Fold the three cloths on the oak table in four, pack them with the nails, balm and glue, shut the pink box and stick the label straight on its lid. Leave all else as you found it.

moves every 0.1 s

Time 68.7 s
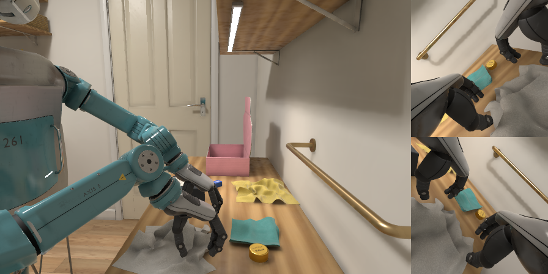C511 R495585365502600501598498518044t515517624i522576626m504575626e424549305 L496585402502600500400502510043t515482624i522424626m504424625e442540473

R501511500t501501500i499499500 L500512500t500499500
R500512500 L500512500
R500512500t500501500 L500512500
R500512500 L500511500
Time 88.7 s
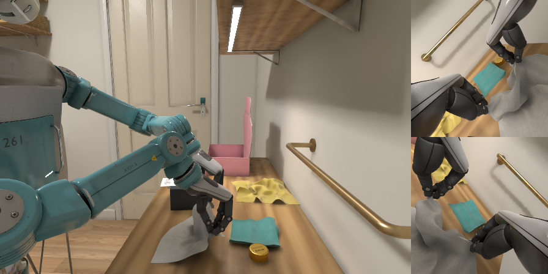C511 R505581380502600500599498517000t516536624i521549625m504546625e433545321 L502579417500600500404500527000t515461625i522450626m504454625e439534486

R498487493 L502486497
R499485492 L502484497
R499485492 L502484497
R498486493500500501500 L502484497
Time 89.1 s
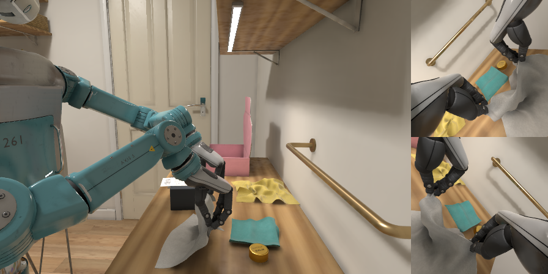C511 R504575377501600500599499517000t516536624i521549625m504546625e434543318 L503572416500600500404500527000t515461625i522450626m504454625e441531486

R498486493e504493492 L503484497
R499486492 L502484497e506490498
R500485492 L502484497
R500485492 L502484498
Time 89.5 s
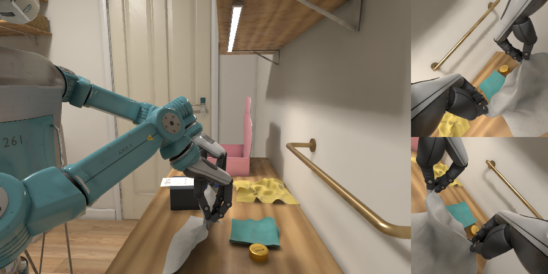C511 R504570374500600500599500517000t516536624i521549625m504546625e435541315 L504566415500600500404500527000t515461625i522450626m504454625e443528485

R499486492500501501500 L502485497
R500486492 L502485497
R500485493 L502485497
R500485493 L502485498
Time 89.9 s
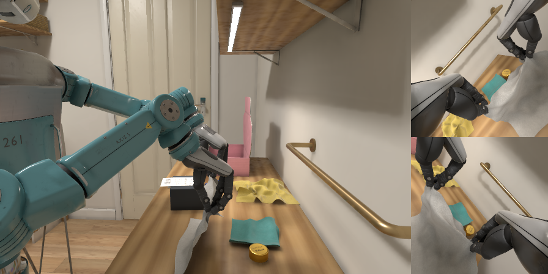C511 R503564371500600500599500516000t516536624i521549625m504546625e436538313 L504560414500600500404500527000t515461625i522450626m504454625e445525483

R499486492 L502485497
R499486492500501500500 L503485497
R499486492 L502486497
R500487493 L501487498
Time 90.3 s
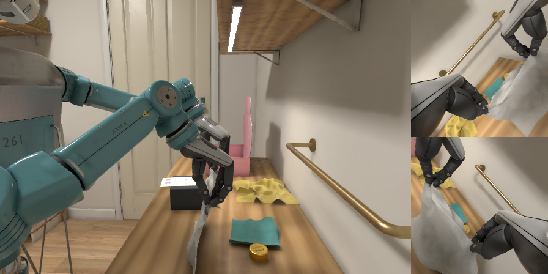C511 R503557368500600500599500515000t516536624i521549625m504546625e436536311 L505553412500600500404500527000t515461625i522450626m504454625e447523482

R500489494 L501488499
R500492495 L502491499
R500495496 L502494499
R500497497
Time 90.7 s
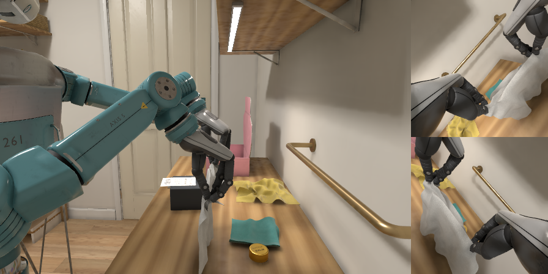C511 R503554366500600500599500515000t516536624i521549625m504546625e437535310 L506549412500600500404500527000t515461625i522450626m504454625e448521481

L500499500
hold
hold
hold
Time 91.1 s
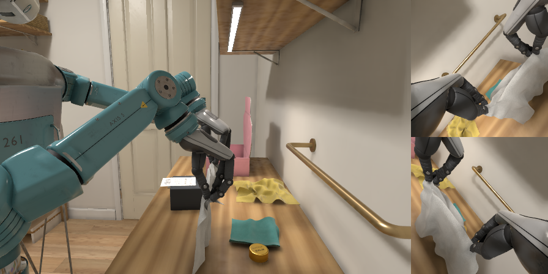C511 R503554366500600500599500515000t516536624i521549625m504546625e437535310 L506549412500600500404500527000t515461625i522450626m504454625e448521481

hold
hold
hold
hold
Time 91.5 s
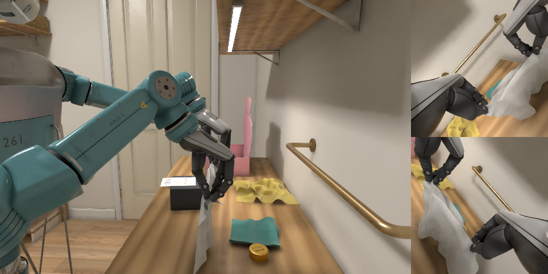C511 R503554366500600500599500515000t516536624i521549625m504546625e437535310 L506549412500600500404500527000t515461625i522450626m504454625e448521481

hold
hold
hold
hold
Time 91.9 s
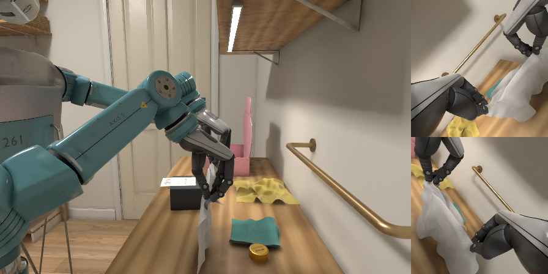C511 R503554366500600500599500515000t516536624i521549625m504546625e437535310 L506549412500600500404500527000t515461625i522450626m504454625e448521481

hold
hold
hold
hold
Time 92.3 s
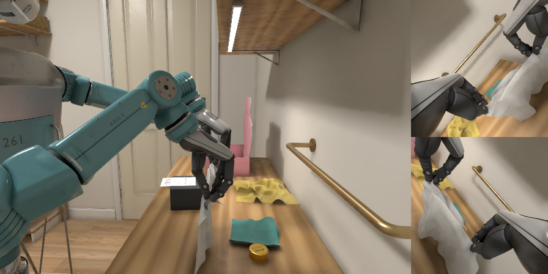C511 R503554366500600500599500515000t516536624i521549625m504546625e437535310 L506549412500600500404500527000t515461625i522450626m504454625e448521481

hold
hold
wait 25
R501499500 L501497500
R502499500 L501494500
